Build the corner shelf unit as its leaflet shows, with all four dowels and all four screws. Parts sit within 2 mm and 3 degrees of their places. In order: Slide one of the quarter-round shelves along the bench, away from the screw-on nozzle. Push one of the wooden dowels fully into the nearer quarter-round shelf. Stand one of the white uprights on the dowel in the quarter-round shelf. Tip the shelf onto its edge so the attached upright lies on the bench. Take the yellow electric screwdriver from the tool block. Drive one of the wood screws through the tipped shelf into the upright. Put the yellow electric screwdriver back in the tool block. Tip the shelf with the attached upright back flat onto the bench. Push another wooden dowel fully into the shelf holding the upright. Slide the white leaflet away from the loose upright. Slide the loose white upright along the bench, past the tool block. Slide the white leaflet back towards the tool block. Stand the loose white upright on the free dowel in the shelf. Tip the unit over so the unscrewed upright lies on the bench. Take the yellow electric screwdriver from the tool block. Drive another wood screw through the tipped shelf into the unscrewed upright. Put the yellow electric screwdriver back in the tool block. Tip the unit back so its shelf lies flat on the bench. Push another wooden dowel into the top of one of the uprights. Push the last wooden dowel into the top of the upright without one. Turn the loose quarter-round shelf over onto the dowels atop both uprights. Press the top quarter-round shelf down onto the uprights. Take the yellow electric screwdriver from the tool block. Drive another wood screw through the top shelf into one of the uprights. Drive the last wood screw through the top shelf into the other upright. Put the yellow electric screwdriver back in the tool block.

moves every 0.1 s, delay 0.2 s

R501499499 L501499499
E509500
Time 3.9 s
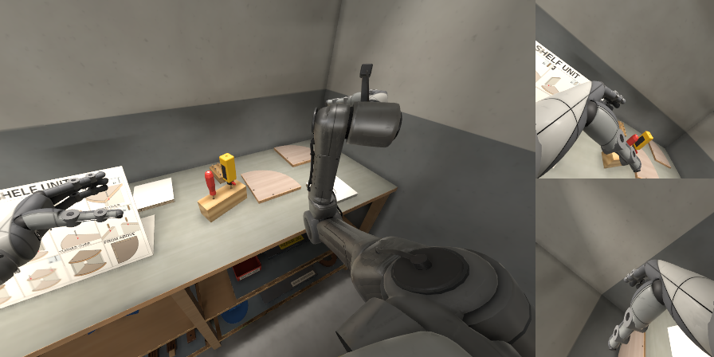C538 R556534389470515594595498531104t509490633i525612635m507613635r489613631e542614341 L417563320569517570570508429104t509510633i525388635m507387635r489387631e371616209 E470538

E533499
E566498
E599497
E623496
E633496
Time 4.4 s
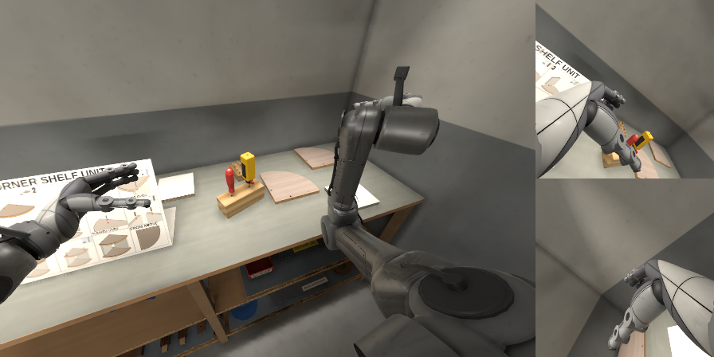C538 R590534373491515598600498509104t509490633i525612635m507613635r489613631e565614329 L439563335583517554553508416104t509510633i525388635m507387635r489387631e370616238 E483537

E628496
E608497
E575498
hold
hold
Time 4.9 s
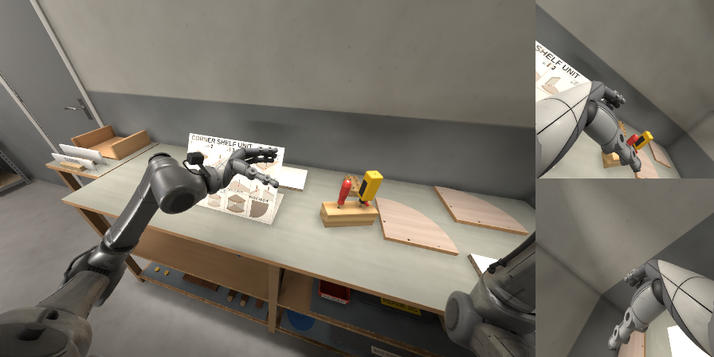C537 R654535298547515587588498452104t509490633i525612635m507613635r489613631e610614276 L508564351598517498497508400104t509510633i525388635m507387635r489387631e396616309 E516536

hold
hold
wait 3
R499498499 L499498499
R499494499e499496500 L499494499e500495500
R500488499e498490499 L500488499e500488500
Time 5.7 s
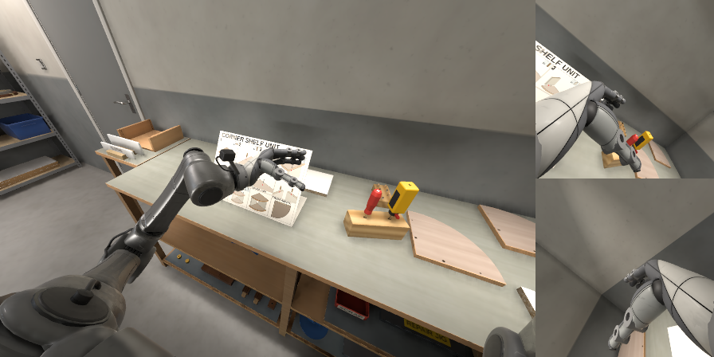C537 R660535283555515582583498444104t509490633i525612635m507613635r489613631e614614265 L520564350598517489487508401104t509510633i525388635m507387635r489387631e405616319 E522536

R500482498e498484499 L500482499e501482499
R499477498e499479500 L500477498e501479501
R499472498e502474503 L499472498e502475504
R500473499e501475503 L499473499e501476504
R500477499e500479501 L500477499e501478502
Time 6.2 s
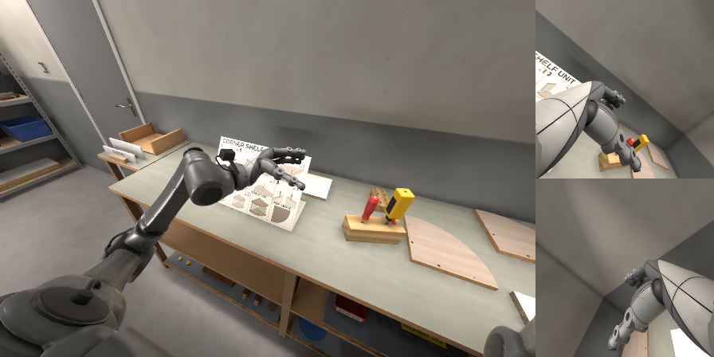C537 R660534283555515582583498444104t509490633i525612635m507613635r489613631e614615265 L520563350598517489487508401104t509510633i525388635m507387635r489387631e405617319 E522536

R499479499e499481500 L500478499e501480501
R499478498e499480500 L500478499e501479501
R500478498e499480500 L500478499e501479500
R500478499e499480500 L499478498e501479500
R499480499e498482499 L499479498e500480499
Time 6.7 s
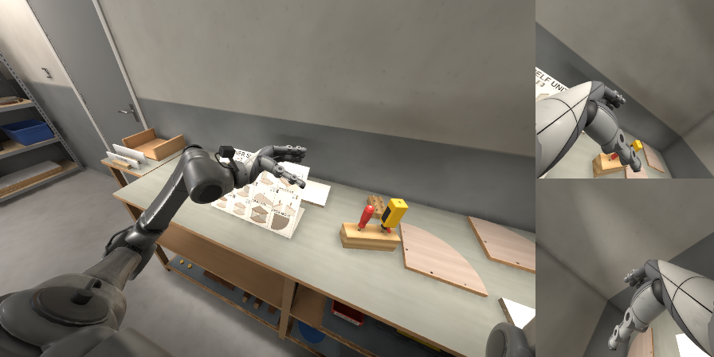C537 R660533283556515582583498444104t509490633i525612635m507613635r489613631e615612266 L520562350598517489487508401104t509510633i525388635m507387635r489387631e405615320 E522536

R499480499e498482499 L500479499e500480499
R500478499e498480500 L500478499e501479500
R500477499e499479500 L500477499e501478501
R499478498e499480499 L499478499e500479500
R499479498e498481499 L499479499e500480500
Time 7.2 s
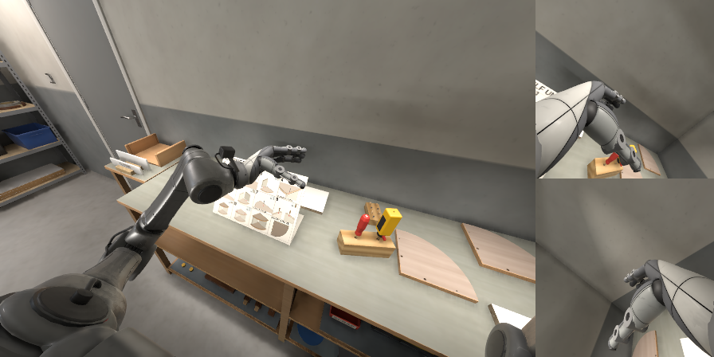C537 R660533283555515582583498444104t509490633i525612635m507613635r489613631e615614266 L520562350598517489487508401104t509510633i525388635m507387635r489387631e405616320 E522536

R500479498e498481500 L499479498e501480500
R500481499e497483499 L500480498e500481499
R499486499e495489496 L500485499e499484496
R499491499e496494496 L500492499e499490496
Le500497498
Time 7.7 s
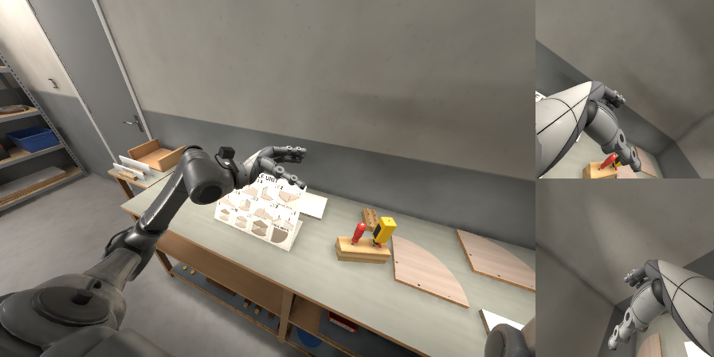C537 R660534283555515582583498444104t509490633i525612635m507613635r489613631e614614265 L520563350598517489487508401104t509510633i525388635m507387635r489387631e405616319 E522536

hold
R500499499
hold
hold
L498490496499501497500
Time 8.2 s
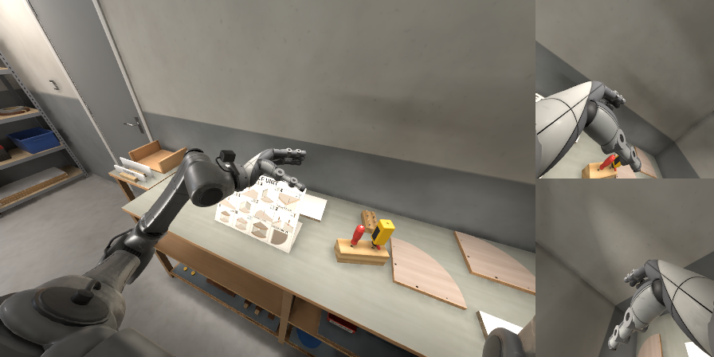C537 R660535283555515582583498444104t509490633i525612635m507613635r489613631e614615265 L520564350598517489487508401104t509510633i525388635m507387635r489387631e404616318 E522536

L497480494498503493500
L496468491497506489500
L495460490495507486500
L493456489494508484500
L491455488494509484500e515502508
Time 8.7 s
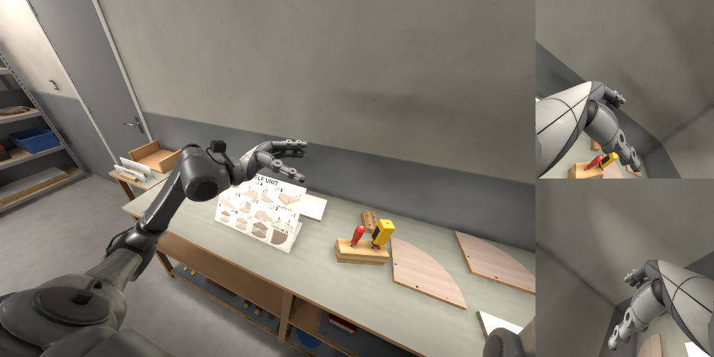C537 R660535283555515582583498444104t509490633i525612635m507613635r489613631e614615265 L518551347598502482481505402104t509510633i525388635m507387635r489387631e406616320 E522536

L488456489494509484500
L486458489495509483500
L485459489494509483500
L483460490494509484500
L481462491494510484500
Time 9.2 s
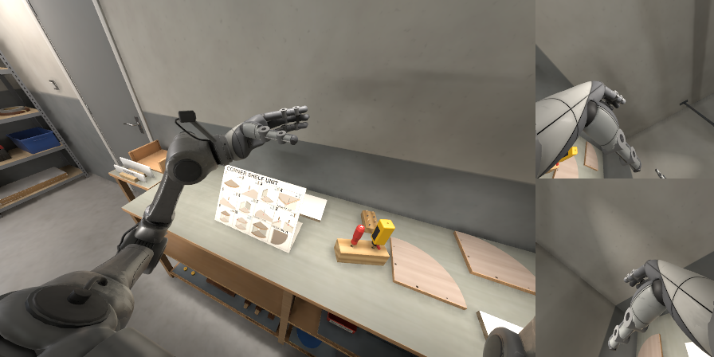C537 R660535283555515582583498444104t509490633i525612635m507613635r489613631e614614265 L513530341591475469468502405104t509510633i525388635m507387635r489387631e412616323 E522536

L479464491494510484500
L477465491494510484500
L476466492494511484500
L475469493494511485500e523505504
L474470494494511485500
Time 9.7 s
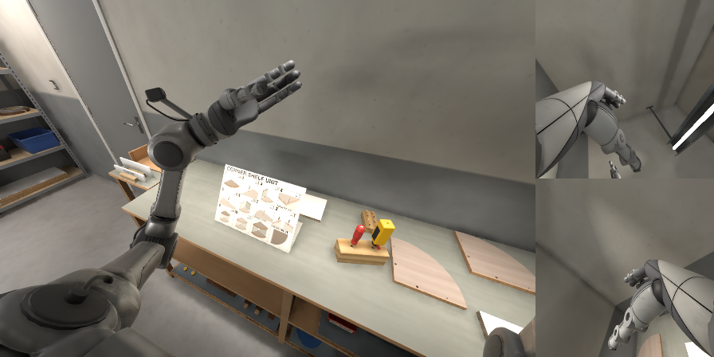C537 R660535283555515582583498444104t509490633i525612635m507613635r489613631e614614265 L500507336571444457450504413104t509510633i525388635m507387635r489387631e421616327 E522536

L473472495493511485500
L472472495493511485500
L471474497493511485500
L470477499493511485500
L469479500493512486500
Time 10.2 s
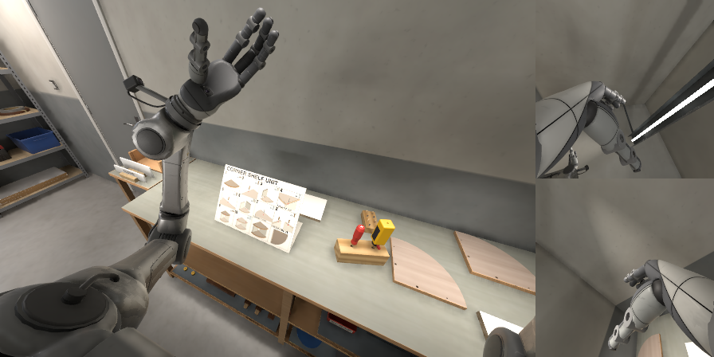C537 R660535283555515582583498444104t509490633i525612635m507613635r489613631e614614265 L484492334544423453435509424104t509510633i525388635m507387635r489387631e430616330 E522536

L469479500493512486500
L469480501493512486500
L470483503493512486500
L470485505493512487500
L470486505493513487500
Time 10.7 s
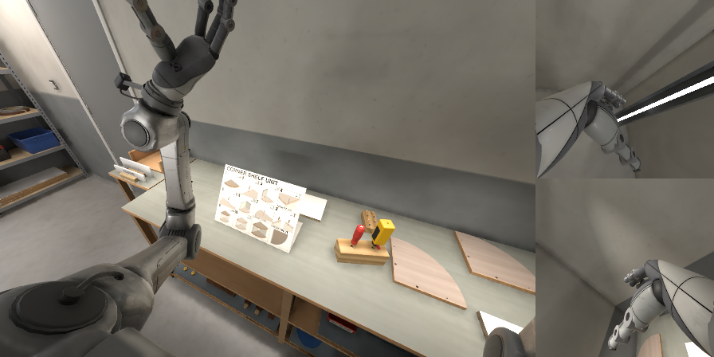C537 R660535283555515582583498444104t509490633i525612635m507613635r489613631e614614265 L466481336513410458424518438104t509510633i525388635m507387635r489387631e437615332 E522536

L470487506493513487500
L471489508492513487500
L471490509492513488500
L472492511493513488500
L473493512493513488500
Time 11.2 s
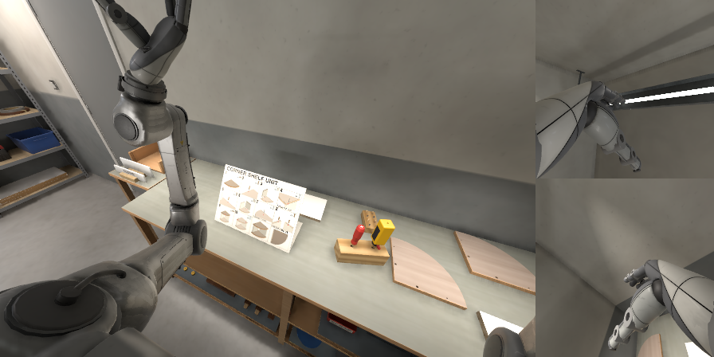C537 R660535283555515582583498444104t509490633i525612635m507613635r489613631e614614265 L449474341483406471416529454104t509510633i525388635m507387635r489387631e439613334 E522536

L474494513492513488500
L476495513492513489500
L477497515492514489500
L478498516492514489500
L479499517492513489500
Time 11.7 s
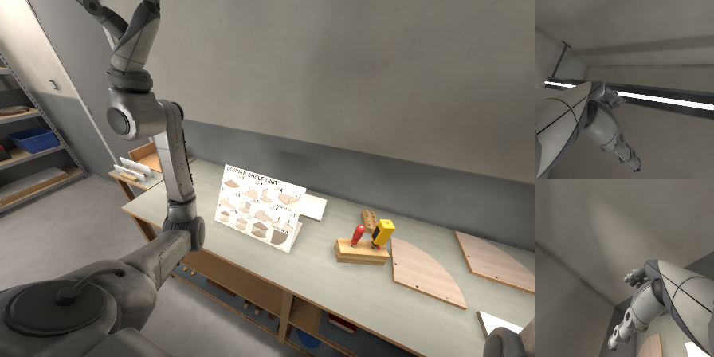C537 R660535283555515582583498444104t509490633i525612635m507613635r489613631e614614265 L435472350459409492414542471104t509510633i525388635m507387635r489387631e437612335 E522536

L481500517491513489500
L483501518491514489500
L484502519491514490500
L486504520491514490500
L487504520492514490500
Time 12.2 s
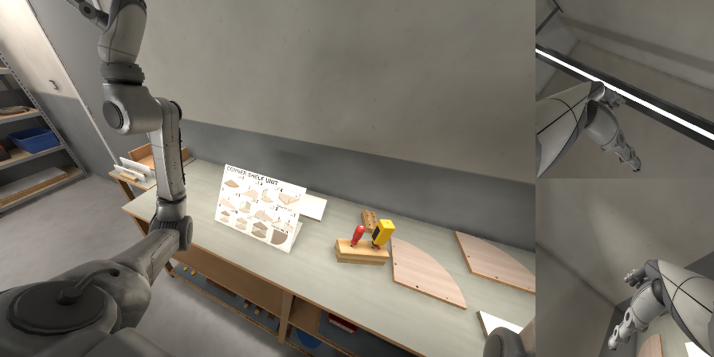C537 R660535283555515582583498444104t509490633i525612635m507613635r489613631e614614265 L425473360444418515417554483104t509510633i525388635m507387635r489387631e430610334 E522536

L488504520491514490500
L491505520491513490500
L494507519491512491500
L497504511494508494500
hold
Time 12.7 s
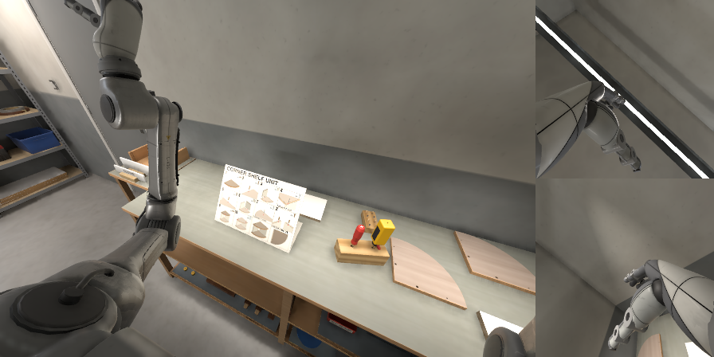C537 R660535283555515582583498444104t509490633i525612635m507613635r489613631e614614265 L419477374438436544426567494104t509510633i525388635m507387635r489387631e421608333 E522536

L500499498
hold
L500500500500501500500
L498503507496506496500
L496506516492511492500
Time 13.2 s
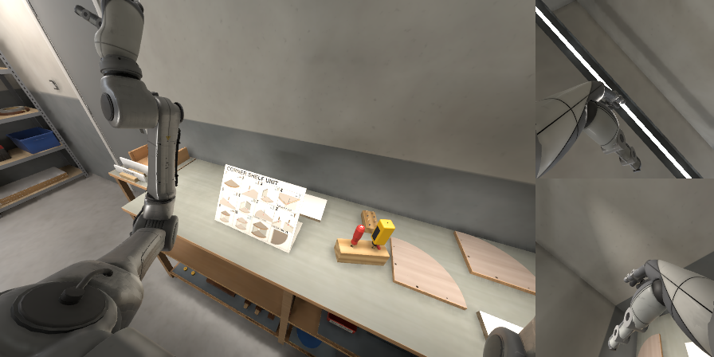C537 R660535283555515582583498444104t509490633i525612635m507613635r489613631e614614265 L418478376438438548428569495104t509510633i525388635m507387635r489387631e420608333 E522536

L496508520491513491500
L498510521490513491500
L501512521489513491500
L503513520489513490500
L504514519489513490500
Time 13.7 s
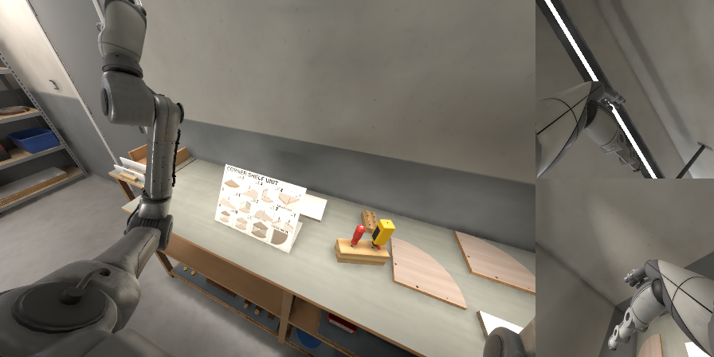C537 R660535283555515582583498444104t509490633i525612635m507613635r489613631e614614265 L417484388443457570439579498104t509510633i525388635m507387635r489387631e416606333 E522536

L505514519488512491500
L507515518488512491500e492495500
L508516516487511491500e494495501
L509518516487511491500
L510518515487511491500
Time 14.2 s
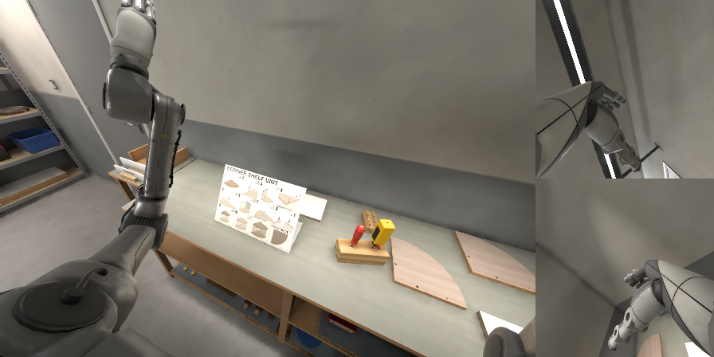C537 R660535283555515582583498444104t509490633i525612635m507613635r489613631e614614265 L420492399454481587451587493104t509510633i525388635m507387635r489387631e413604333 E522536

L510519514486511491500
L510519512486510492500
L511521511485509492500
L512523509484508492500
L513524508484507492500
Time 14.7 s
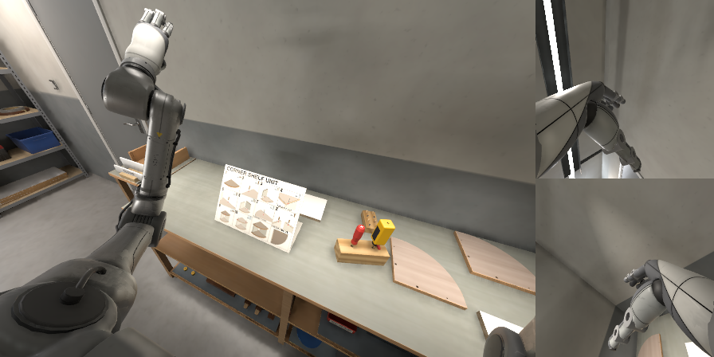C537 R660534283555515582583498444104t509490633i525612635m507613635r489613631e614614265 L427506408472513595464590476104t509510633i525388635m507387635r489387631e412602334 E522536

L513524507484507492500
L512526505484506492500
L511527502483505493500
L510528500482504493500
L510527499482503493500
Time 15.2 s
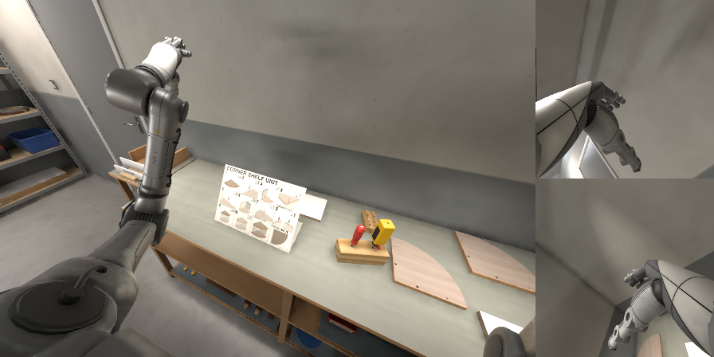C537 R660535283555515582583498444104t509490633i525612635m507613635r489613631e614614265 L434520412486541590472585456104t509510633i525388635m507387635r489387631e414601335 E522536

L509523499485503495500
L507518499488502496500
L503510499493501498500
hold
L500499498
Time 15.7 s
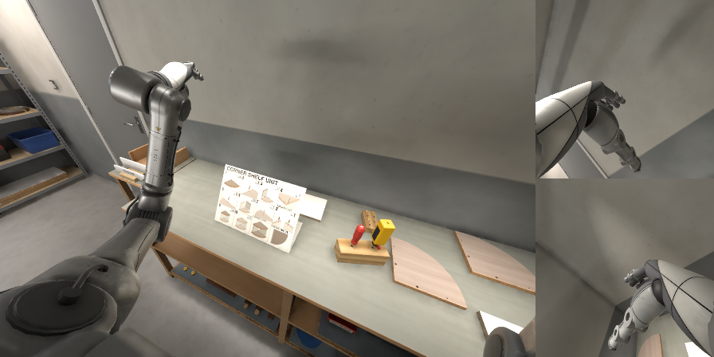C537 R660535283555515582583498444104t509490633i525612635m507613635r489613631e614614265 L438534412495565576477573436104t509510633i525388635m507387635r489387631e416601336 E522536

hold
hold
hold
L500498498
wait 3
R500502498 L500501498
R500508498e498510500 L500507498e503509501
R500516498e499518500 L500516498e503517501
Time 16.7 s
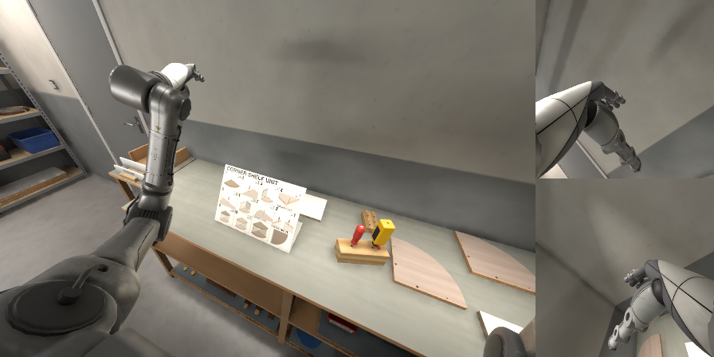C537 R660535283555515582583497444104t509490633i525612635m507613635r489613631e614614265 L439534412495565576477573436104t509510633i525388635m507387635r489387631e416600337 E522536

R500523499e497525499 L500523499e501523500
R500525500e495528498 L500525499e501525498
R500523499e496525499 L500523499e501524499
R500520498e499522500 L500519498e501520501
R500514498e503516503 L500513498e501515504
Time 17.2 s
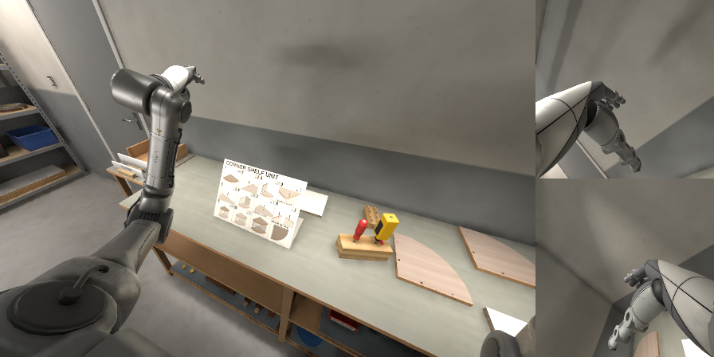C537 R660536283555515582583497444104t509490633i525612635m507613635r489613631e613615264 L439536412495565576477573435104t509510633i525388635m507387635r489387631e416601336 E522536

R500506498e503508503 Le501508504
hold
hold
hold
hold
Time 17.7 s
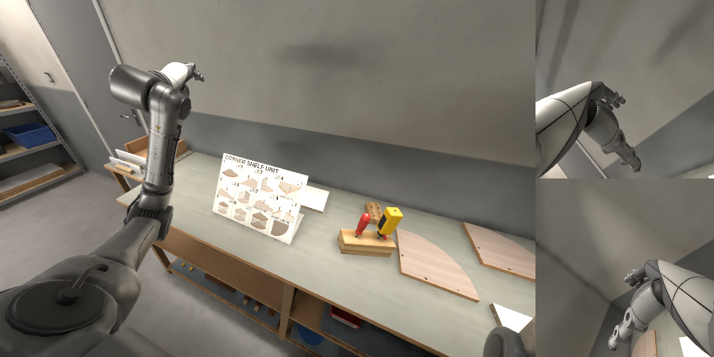C537 R660534283555515582583498444104t509490633i525612635m507613635r489613631e614614265 L439534412495565576477573435104t509510633i525388635m507387635r489387631e416600337 E522536

R500500499 L500500499 E498500
E483503
E455508
E421514
E390519
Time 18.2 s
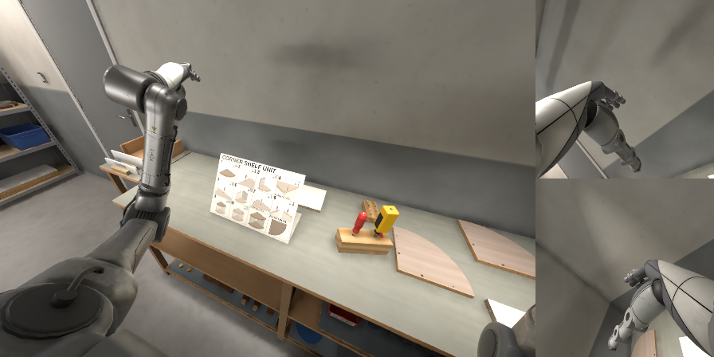C537 R658535288553515584585498447104t509490633i525612635m507613635r489613631e613614269 L432534410493565575479573435104t509510633i525388635m507387635r489387631e413600334 E520536

E370522
E364524
E372522
E394518
E428512
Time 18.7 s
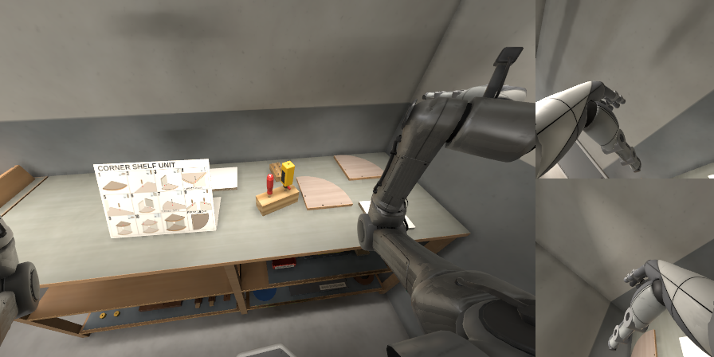C544 R587532375489515598599498511104t509490633i525612635m507613635r489613631e564612331 L335532330447565555524573436104t509510633i525388635m507387635r489387631e367598258 E482543

hold
hold
hold
hold
hold
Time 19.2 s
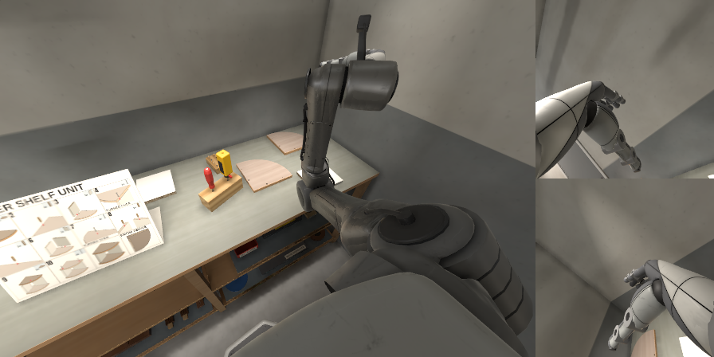C546 R549531393465515593593498536104t509490633i525612635m507613635r489613631e537611345 L316531286436565540539573444104t509510633i525388635m507387635r489387631e364597225 E467545

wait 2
Ri499500500m500498500
Ri497500500m499479498r499489501
Ri494500500m498453484r499455493
Ri493500499m500441458r500437468
Rm501457454r501445443
Rm502481466r502474449
hold
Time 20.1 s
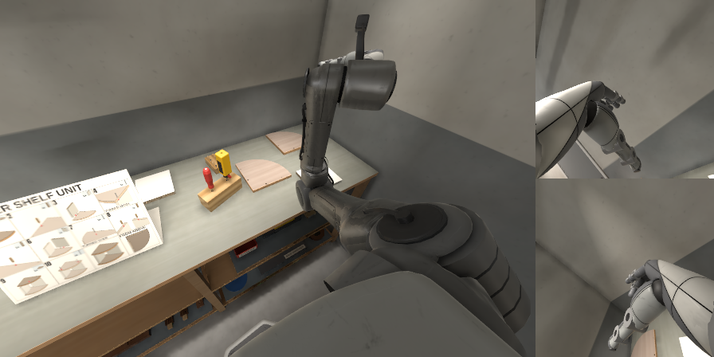C546 R549532393465515593593498536078t509490633i518612634m505556607r487557613e537611345 L316531286436565540539573444104t509510633i525388635m507387635r489387631e364597225 E467545

Rm500499493
Rm500500495r500501497
hold
hold
hold
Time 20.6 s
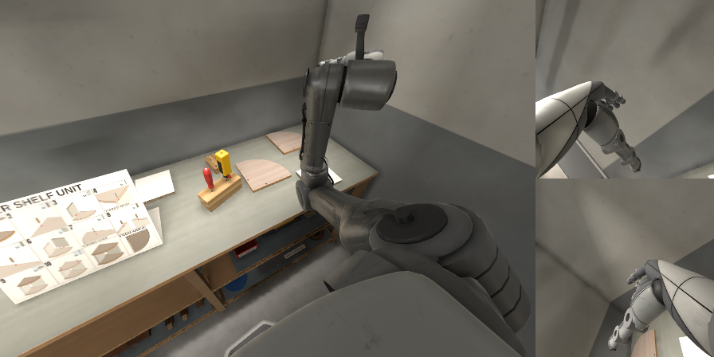C546 R549532393465515593593498536073t509490633i517612634m506547582r489543572e537611345 L316531286436565540539573444104t509510633i525388635m507387635r489387631e364597225 E467545

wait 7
R497506503501497496500
R493512508502493491500
R490517511502490487500
R488519512503489486500
R487521513503488485500
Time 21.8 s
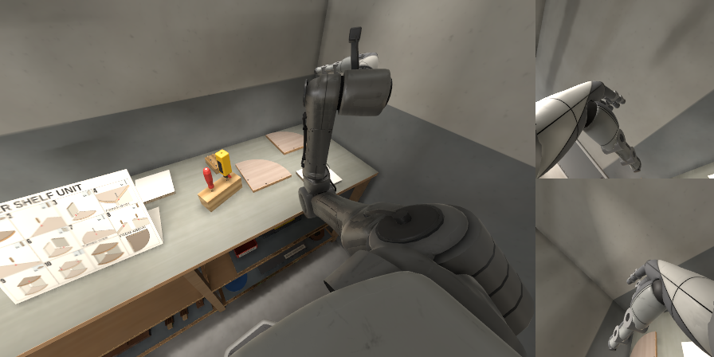C546 R545536396459518590589486543073t509490633i517612634m507547580r489544571e541618339 L316531286436565540539573444104t509510633i525388635m507387635r489387631e364597225 E467545

R487521513503488485500e530524473
R487520513503488485500
R487520513503488485500
R487520514503488485500
R487520514503488485500
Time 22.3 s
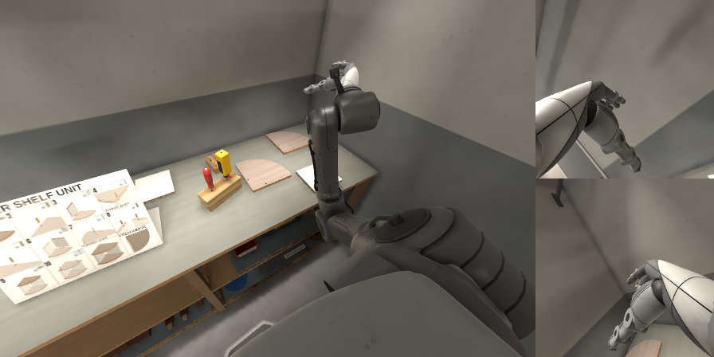C546 R538546402448525582573463558073t509490633i517612634m507547580r489544571e553628328 L315531286436565540539573444104t509510633i525388635m507387635r489387631e364597225 E467545

R486519514503488485500
R487519513504488485500
R486520513503488485500
R486519513503488485500
R486519514503488485500e533489498
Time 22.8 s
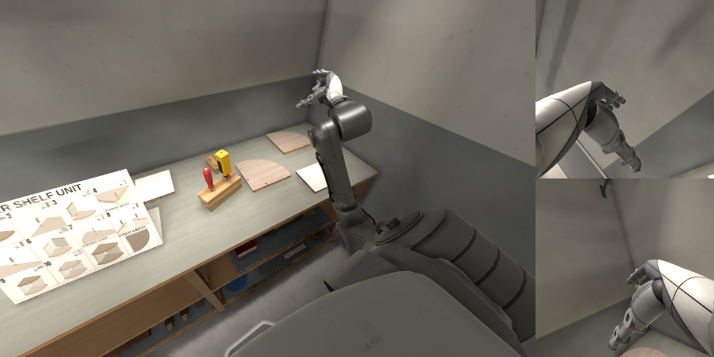C546 R529559410440539570542441569073t509490633i517612634m507547580r489544571e572631319 L315531286436565540539573444104t509510633i525388635m507387635r489387631e364597225 E467545

R486520514503488485500e533486500
R486519514503488485500e530483503
R486519513503488485500e528480506
R486519513503489485500e527477509
R485519514503489485500e525474512
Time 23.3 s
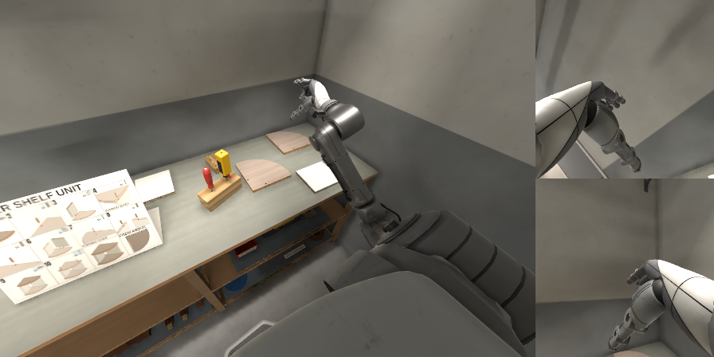C546 R520570417439552559509430571073t509490633i517612634m507547580r489544571e588623319 L315531286436565540539573444104t509510633i525388635m507387635r489387631e364597225 E467545

R484518514503488485500e523471515
R484518513503488485500e521468516
R485518513503488485500e518465518
R485518513502488484500
R485519513502488484500
